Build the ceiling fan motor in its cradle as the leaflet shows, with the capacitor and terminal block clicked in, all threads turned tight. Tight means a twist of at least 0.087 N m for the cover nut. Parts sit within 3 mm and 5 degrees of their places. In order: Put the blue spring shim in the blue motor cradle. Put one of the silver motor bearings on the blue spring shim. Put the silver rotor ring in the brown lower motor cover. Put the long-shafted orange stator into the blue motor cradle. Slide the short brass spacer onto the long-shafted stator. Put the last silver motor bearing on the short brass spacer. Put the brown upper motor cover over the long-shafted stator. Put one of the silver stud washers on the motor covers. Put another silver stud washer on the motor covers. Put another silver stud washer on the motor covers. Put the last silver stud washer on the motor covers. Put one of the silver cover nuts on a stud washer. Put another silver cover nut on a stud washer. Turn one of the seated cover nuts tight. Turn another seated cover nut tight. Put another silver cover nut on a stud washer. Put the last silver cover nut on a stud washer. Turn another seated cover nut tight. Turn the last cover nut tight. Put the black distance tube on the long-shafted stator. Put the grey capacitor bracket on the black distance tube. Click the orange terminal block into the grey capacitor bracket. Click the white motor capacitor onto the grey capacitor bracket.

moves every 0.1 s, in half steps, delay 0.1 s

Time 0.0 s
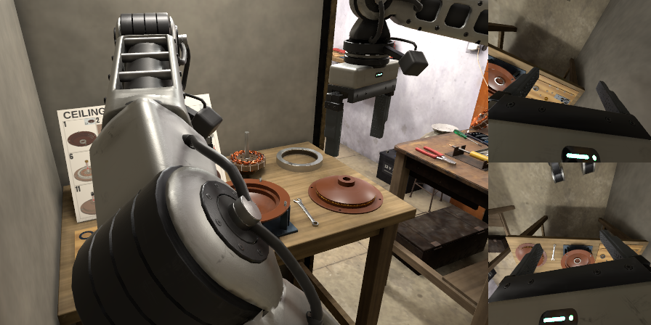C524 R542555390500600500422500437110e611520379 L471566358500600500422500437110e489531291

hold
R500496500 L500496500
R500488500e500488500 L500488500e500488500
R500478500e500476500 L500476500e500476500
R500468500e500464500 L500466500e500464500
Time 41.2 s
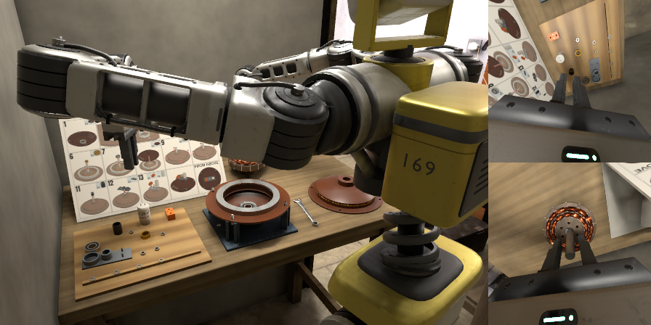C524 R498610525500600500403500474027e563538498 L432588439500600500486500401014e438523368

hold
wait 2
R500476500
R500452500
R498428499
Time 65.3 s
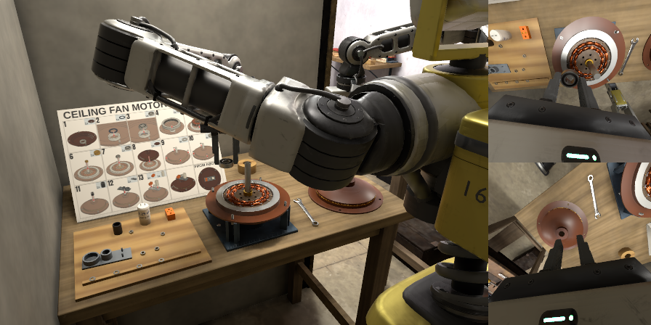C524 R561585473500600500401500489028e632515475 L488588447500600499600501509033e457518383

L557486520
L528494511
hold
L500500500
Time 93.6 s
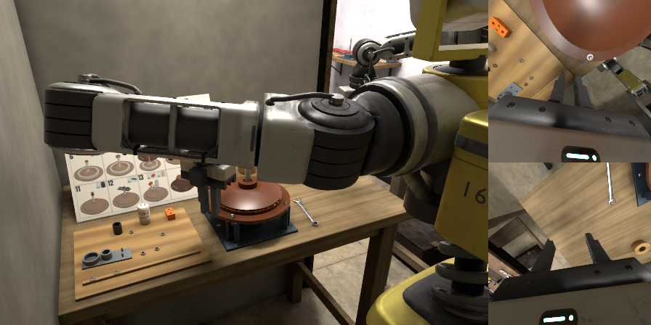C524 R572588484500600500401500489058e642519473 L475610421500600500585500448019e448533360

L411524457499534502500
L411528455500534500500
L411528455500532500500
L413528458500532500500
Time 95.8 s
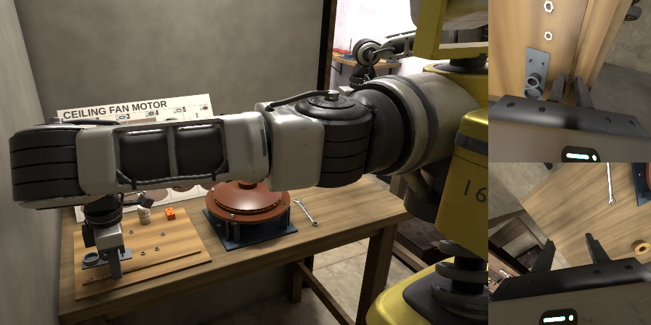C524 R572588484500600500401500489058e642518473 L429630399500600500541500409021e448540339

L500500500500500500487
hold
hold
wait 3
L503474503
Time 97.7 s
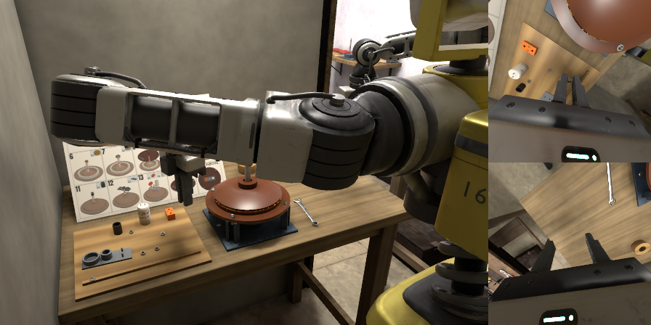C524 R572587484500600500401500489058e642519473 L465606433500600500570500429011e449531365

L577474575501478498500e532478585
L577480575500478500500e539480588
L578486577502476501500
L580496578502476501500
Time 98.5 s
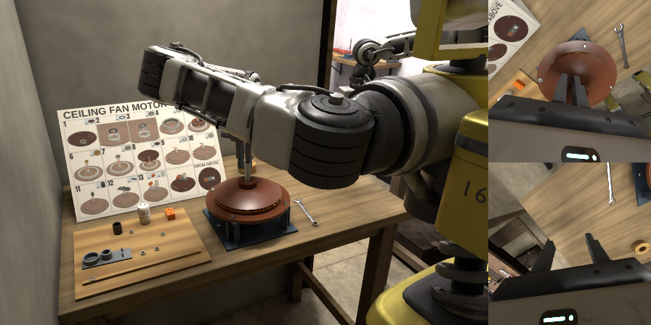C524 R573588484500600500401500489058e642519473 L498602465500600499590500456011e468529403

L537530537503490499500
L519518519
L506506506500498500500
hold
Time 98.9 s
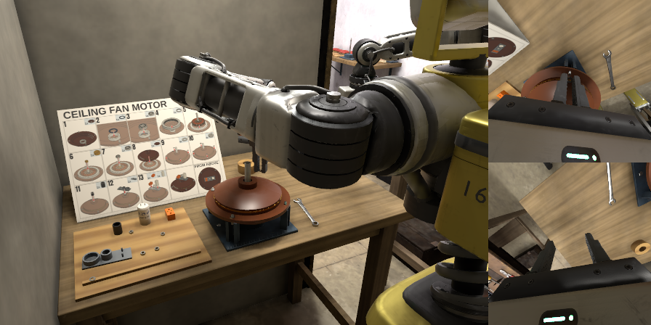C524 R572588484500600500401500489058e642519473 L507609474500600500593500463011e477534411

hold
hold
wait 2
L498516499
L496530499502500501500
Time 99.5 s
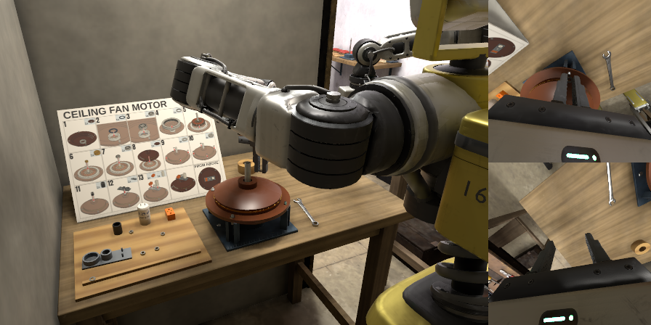C524 R572588484500600500401500489058e642519473 L507609474500600500593499464011e477534411

L498532499
L498524499
L500514500
hold
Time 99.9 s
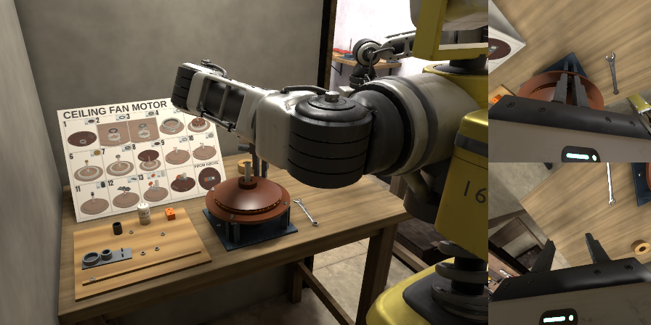C524 R573587484500600500401500489058e642519473 L507614473500600500593500464011e477537411

hold
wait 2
L498500499500500500510
L498500499500500500507
hold
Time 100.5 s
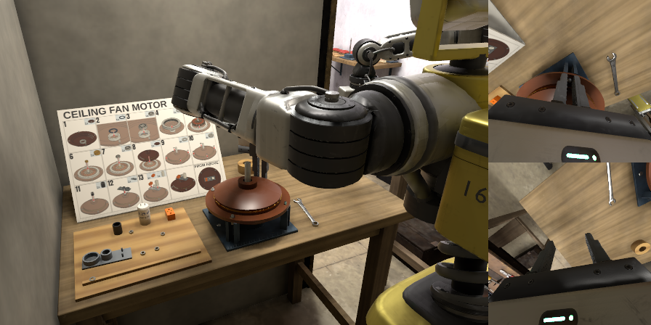C524 R573588484500600500401500489058e642519473 L507615474500600500593500464013e477538412

hold
hold
hold
L500472500
L495444496500502500500
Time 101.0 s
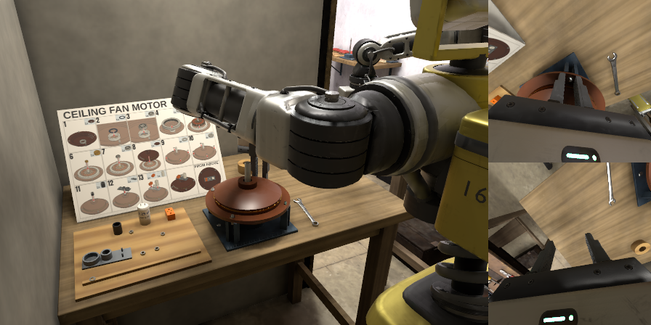C524 R572588484500600500401500489058e642519473 L507615473500600500593500464018e477538411

L471434485499506502500
L447442469500512500500
L424460455500516500500e445468443
L410480446500520500500
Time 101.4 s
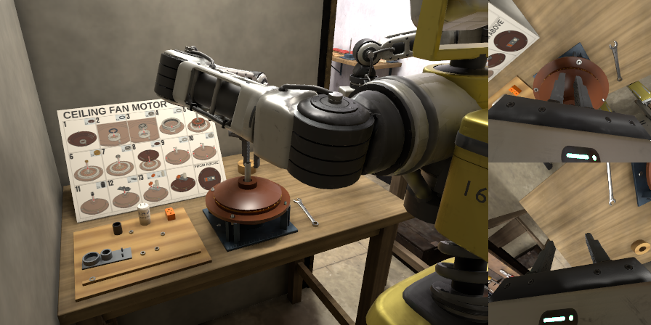C524 R572588484500600500401500489058e642519473 L496601467500600501590501457018e468529403

L405498441498520499500
L407510437498520499500
L409518436498520499500
L412522433500520500503
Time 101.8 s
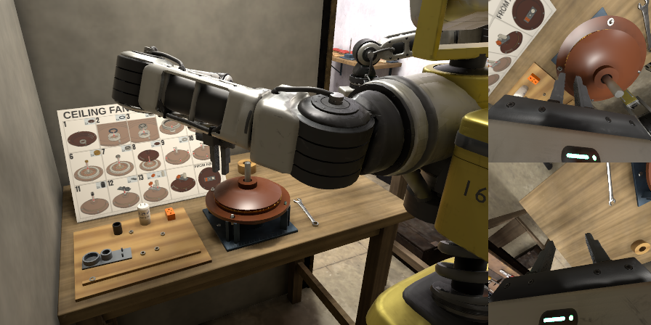C524 R572588484500600500401500489058e642519473 L479602456500600500584500445018e459529391

L415526431499520502500
L417528430499522502500
L419530431500522500500e477508428
L420530429500520500500
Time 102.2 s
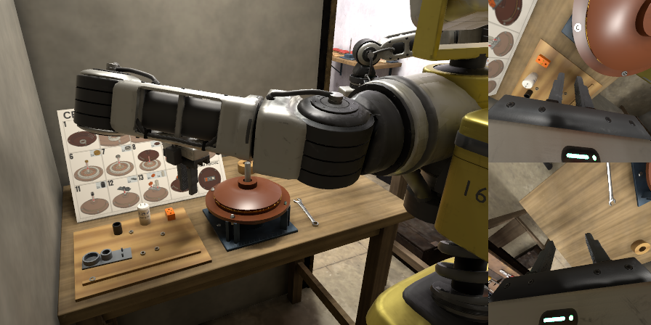C524 R573588484500600500401500489058e642519473 L460607441500600501574501433021e451532374

L420530427500520500500
L421532425498520499500
L423530423500520500500
L426530422499520502500
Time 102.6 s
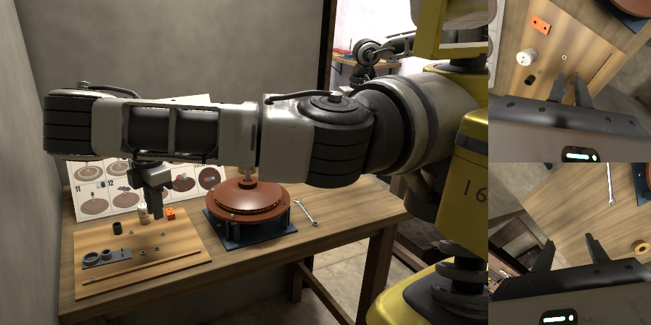C524 R572588484500600500401500489058e642518473 L443614425501600500563500422021e447535359

L429530419499520502500
L432530418500520500500
L433530418500520500500
L437528419500520500503
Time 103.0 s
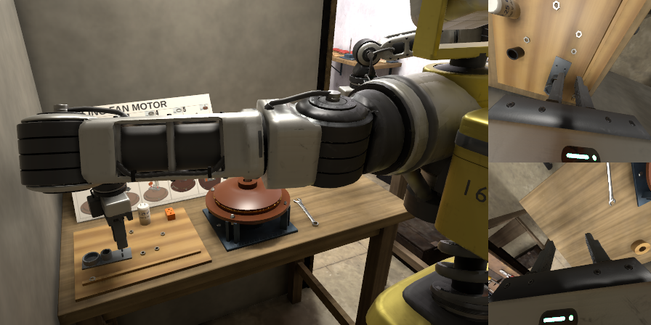C524 R573588484500600500401500489058e642518473 L428621408500600501551500414021e447538345

L450522434499516502500
L465516451499510502500
L483508476500506500500
hold
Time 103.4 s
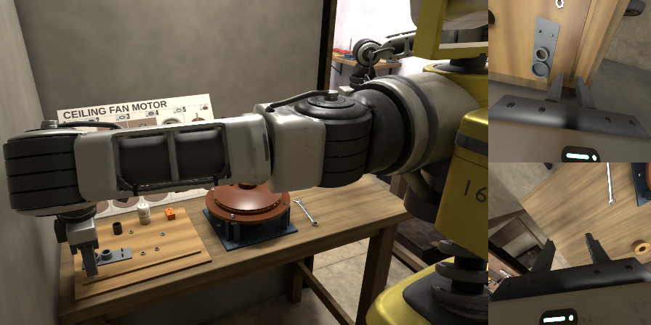C524 R573588484500600500401500489058e642518473 L418625395500600501542501409024e449540337

L500500500
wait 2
L500512500498500499500
L501524498
L501526498
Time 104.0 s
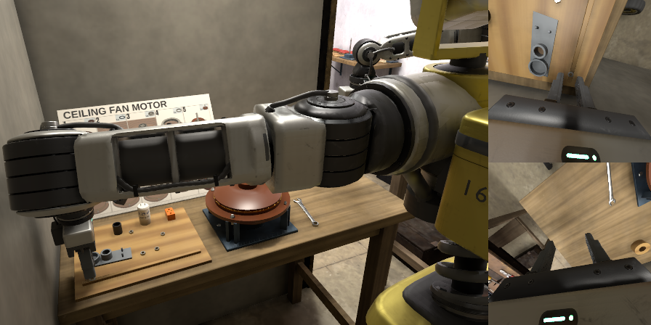C524 R573587484500600500401500489058e642518473 L418626394500600500541500409024e449540337

L501522498
hold
hold
L500500500
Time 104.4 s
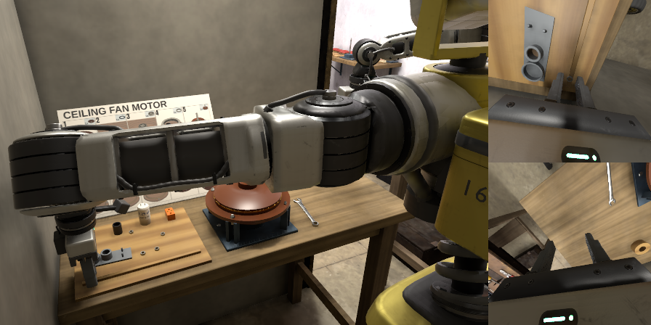C524 R572588484500600500401500489058e642518473 L418630394500600500541500409024e448541338

L500500500499500502484
hold
L500500500500500500500
hold
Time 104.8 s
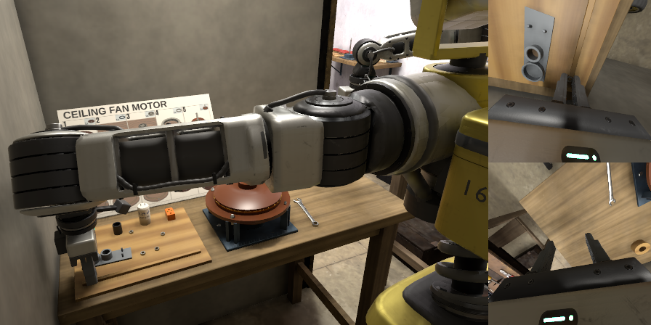C524 R573588484500600500401500489058e642518473 L418630394500600500541500409011e448541338

hold
hold
L505472504
L514448509500504500500
Re500502500 L544444520500510500500e503482484
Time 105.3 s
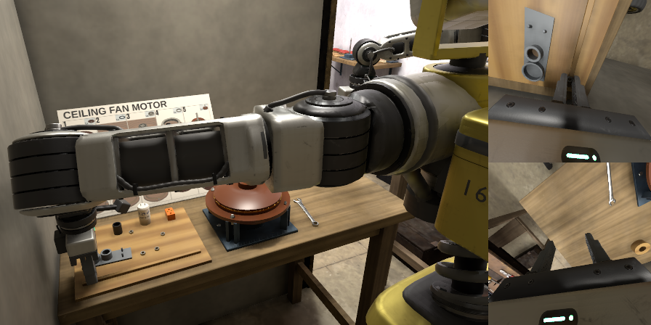C524 R572588484500600500401500489058e642518473 L419628394500600500541500409011e448541337

L573454534500516500500
L591464543500520500500
L599472546498522499500
L601476546499522497500
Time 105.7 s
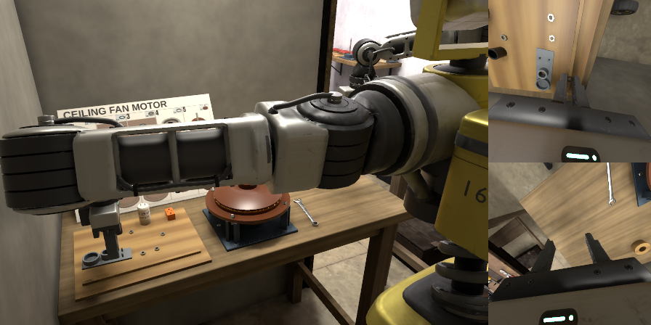C524 R573588484500600500401500489058e642519473 L432618401499600500531500405011e449538335

L600478548501522498500
L600478548501522498500e494486546
L601478546500522500500e495482557
L601476546500522500500
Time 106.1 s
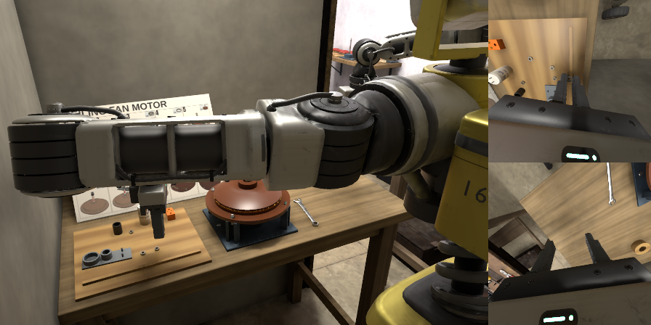C524 R572587484500600500401500489058e642519473 L454613411500600500515500401011e448536343

L601476546501522498500
L600476548501522498500
L601478546500524500500
L600480548500524500500
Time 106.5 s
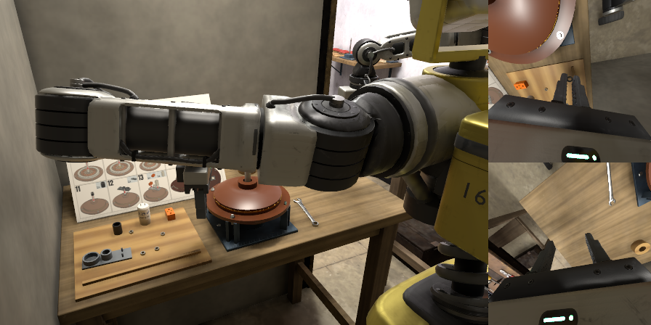C524 R572587484500600500401500489058e642519473 L476608421500600500498500400011e447533358

L600484548501522498500e526480598
L601490546501522498500e531484596
L600496548501522498500e539494596
L601508546500522500500
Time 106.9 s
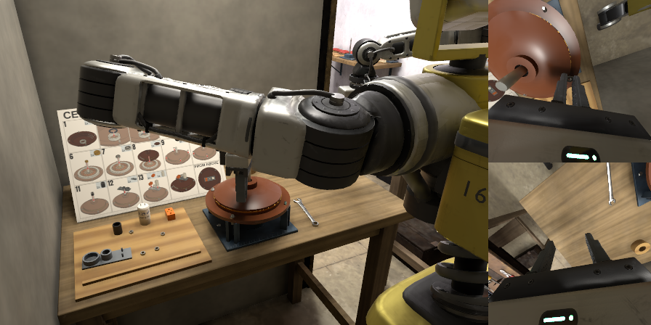C524 R572587484500600500401500489058e642519473 L498604431499600500481500402011e452530379

L597518545500522500500
L577524537501518498500
L553520525501512498500
L526512512
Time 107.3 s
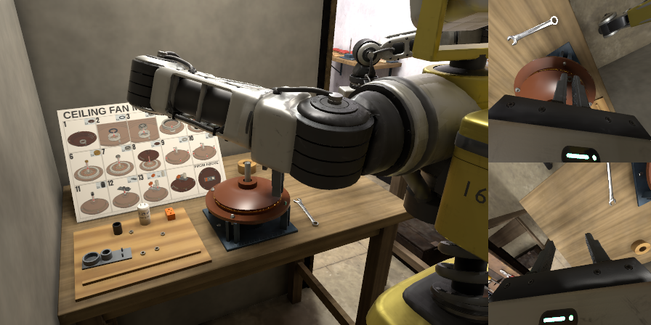C524 R573588484500600500401500489058e642519473 L517607440500600499466499406011e463532398

hold
L500502500
hold
hold
hold
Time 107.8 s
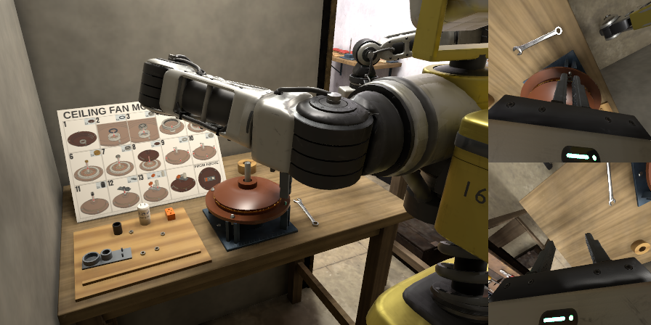C524 R573588484500600500401500489058e642519473 L521609442500600500464500407011e466533401

hold
L498514499
L498528499
L500530500
L502524501
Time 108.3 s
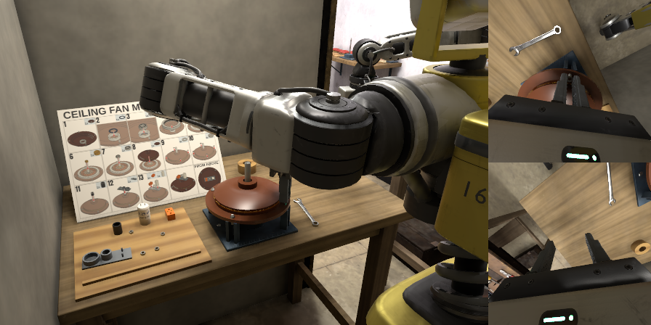C524 R572588484500600500401500489058e642519473 L521614442500600499464499407011e466536401

L500514500
hold
hold
L500500500500500500510
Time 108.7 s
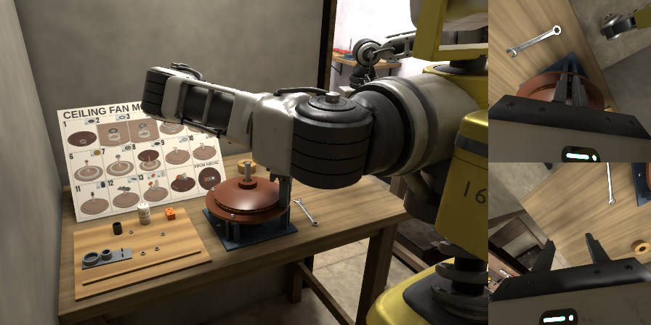C524 R573587484500600500401500489058e642519473 L521615442500600500464500407011e466537402

L500500500500500500507
hold
hold
hold
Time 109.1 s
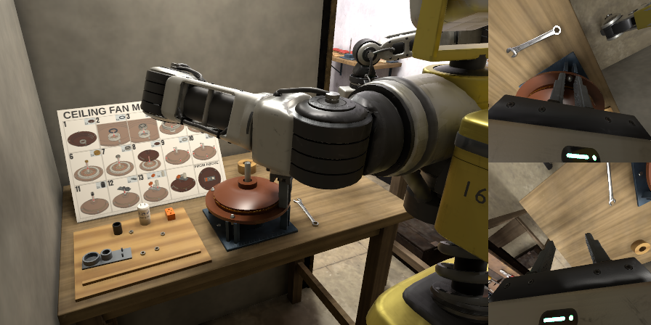C524 R573588484500600500401500489058e642519473 L521615442500600500464500407018e466537402

hold
L498474499
L494448498
L473434487500498500500
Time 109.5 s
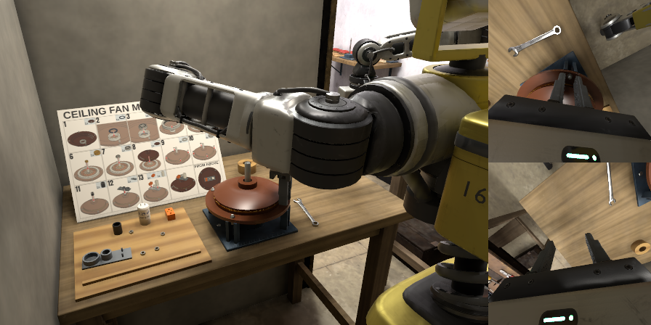C524 R572588484500600500401500489058e642519473 L520610442500600500464500407018e465534400

L445438474500496500500e461460444
L420458467500494500500e454470427
L406480466500494500500
L399500468500494500500
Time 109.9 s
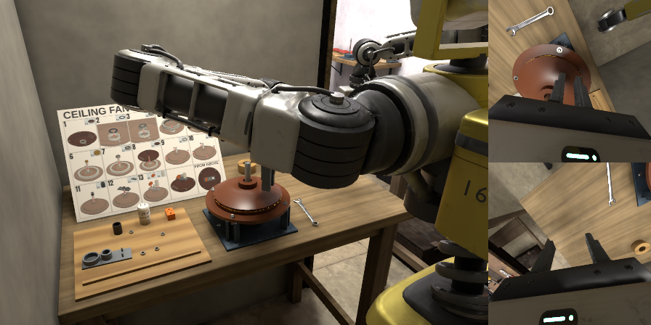C524 R572587484500600500401500489058e642519473 L508601436500600500467500406018e458528390

L397514474500494500500
L397526480498494499500
L397534488499494502500
L400540492499492502500
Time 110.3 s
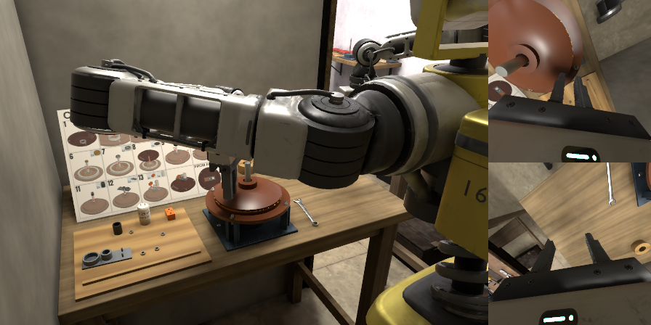C524 R573588484500600500401500489058e642519473 L485604431501600500471500404018e450531373

L401544494500492500503e492516466
L403548501500494500500e495514477
L406552506499494502500
L410556512499494502500
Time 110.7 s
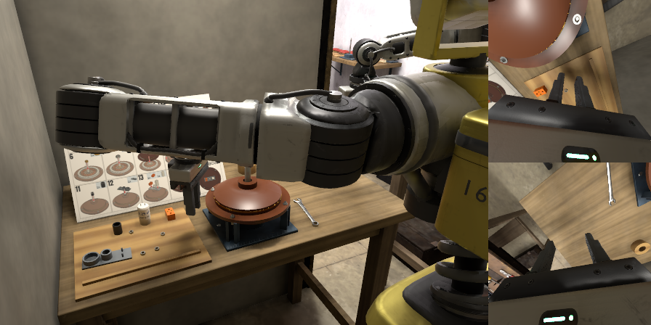C524 R572587484500600500401500489058e642518473 L464614431501600500476500403021e448535365

L416556513502494501500
L433546513502494501500
L453532510
L477516507
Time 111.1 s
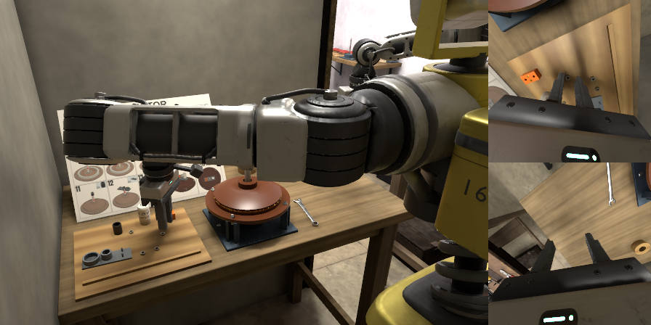C524 R572588484500600500401500489058e642518473 L448625433500600500481500402021e449540367

L492504504
hold
hold
hold
hold
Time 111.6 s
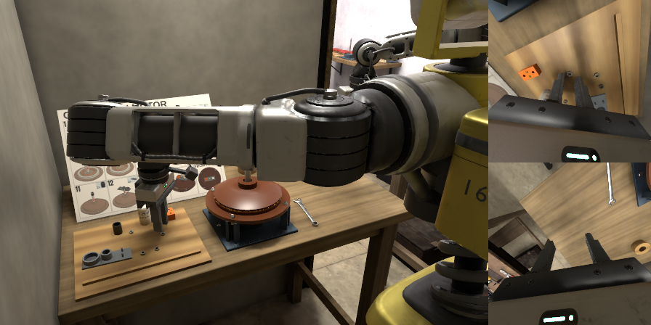C524 R572588484500600500401500489058e642518473 L446626434500600500481500402021e449541368

L504512499500502500500
L509524499500504500500
L507528498
L503522499
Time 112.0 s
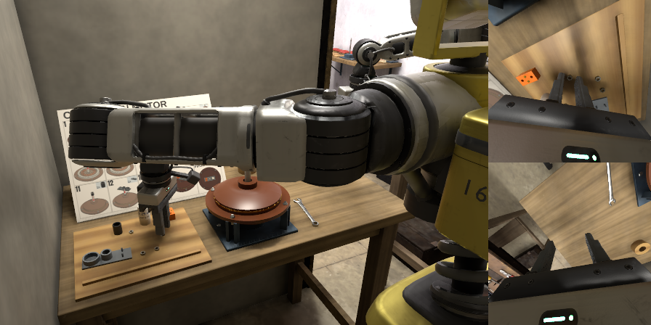C524 R572588484500600500401500489058e642518473 L447629434500600500479500402021e449542369

L500514500
hold
hold
L500498500500500500486
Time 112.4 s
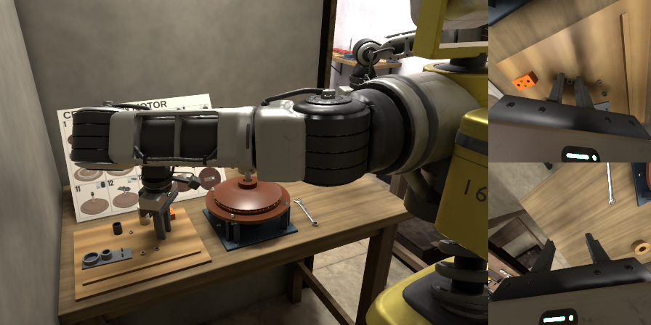C524 R572588484500600500401500489058e642518473 L447632434500600500479500402021e449544370

hold
L500500500
hold
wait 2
L506476500
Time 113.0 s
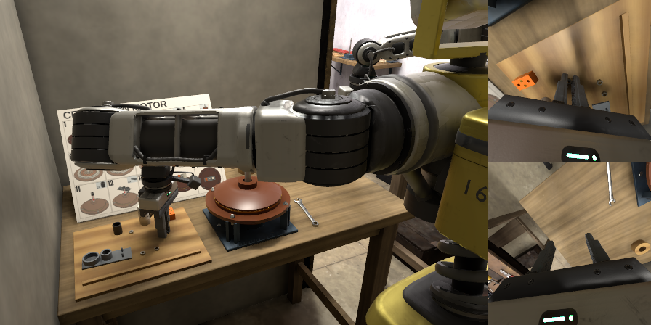C524 R572588484500600500401500489058e642518473 L447632434500600500479500402009e449544370

L515452500500498500500
L538438506500490500500
L565438508498486499500e499468504
L581438511498484499500e502466507
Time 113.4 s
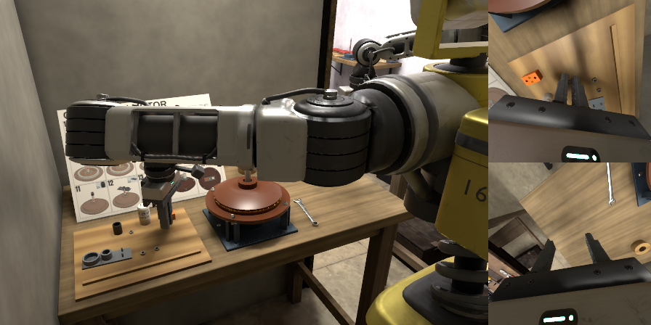C524 R572587484500600500401500489058e642518473 L453622434500600500483500401009e449538368

L585442510500482500500e504470514
L587446509500480500500
L589450509500480500500
L591456512500482500500
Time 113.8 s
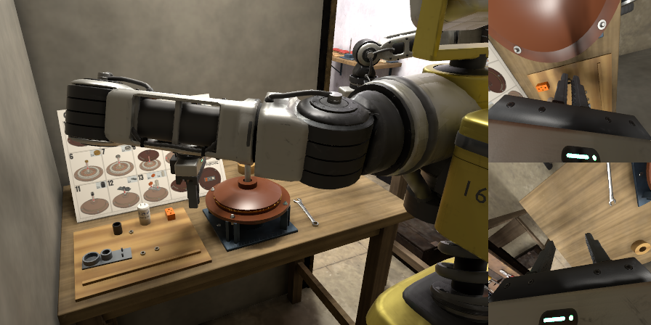C524 R573588484500600500401500489058e642519473 L469611436500600500495500400009e449534370

L593462510499482497500
L597468512499482497500
L599476510500480500500e523480553
L599490510500480500500e531484562
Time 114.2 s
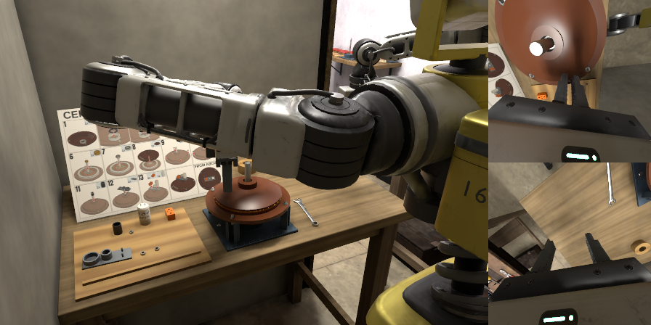C524 R572587484500600500401500489058e642519473 L489602439500600500509500400009e453530379

L599504512500482500500
L599518512501482498500
L591528510501482498500
L565532506500486500500
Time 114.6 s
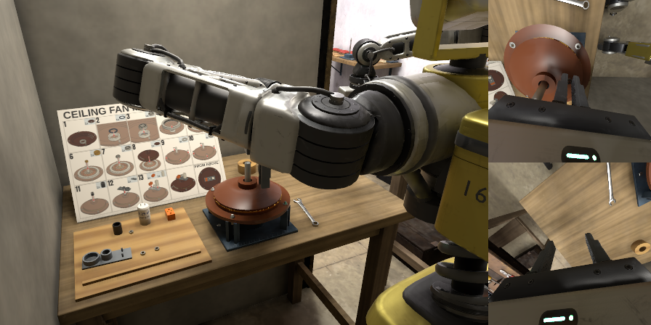C524 R573588484500600500401500489058e642519473 L511602441500600500522500403009e460529393

L539530504500492500500
L516520503
hold
hold
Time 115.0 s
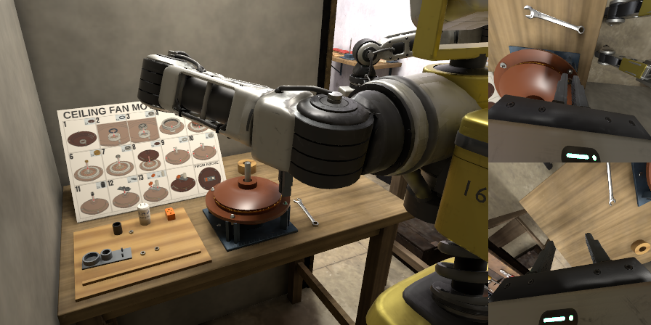C524 R572588484500600500401500489058e642519473 L521608442500600500529500404009e466532401

hold
hold
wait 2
L506514502
L512528502
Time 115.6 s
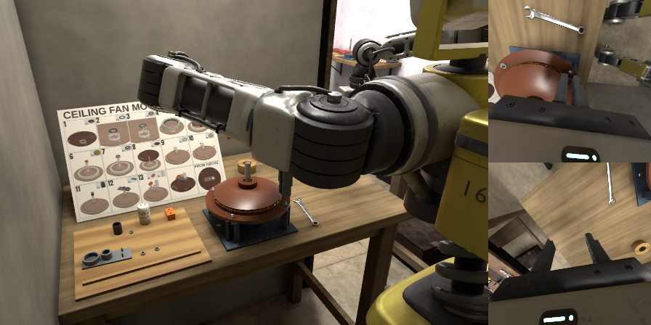C524 R572587484500600500401500489058e642519473 L521608442500600500529500404009e465532401

L510530501
L502520501
L498510499
hold
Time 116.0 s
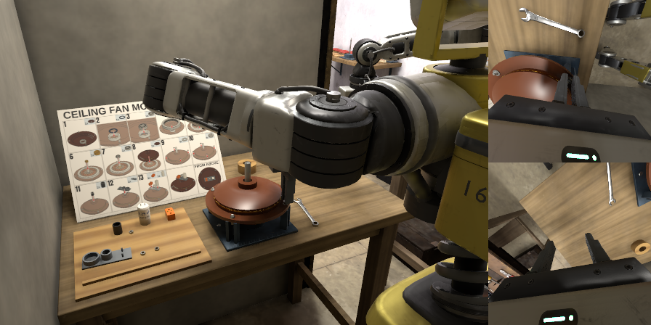C524 R573587484500600500401500489058e642519473 L522613442500600500529500404009e467535402

hold
L498494499
L498482499
L500474500
L500476500
